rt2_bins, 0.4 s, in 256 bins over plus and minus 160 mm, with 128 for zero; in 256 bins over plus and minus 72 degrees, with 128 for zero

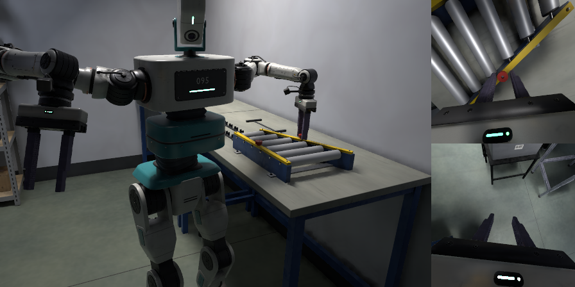R 346 -526 216, 30 -29 -91, -57 -82 7, 52. L 151 529 98, 0 0 -100, -88 47 0, 40. Base. Camera 1059 -604 523, -77 56 -32, 58 81 1

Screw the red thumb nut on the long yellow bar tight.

0 128 128 128 128 128 128 151 129 128 128 128 129 213 175 128 128 128
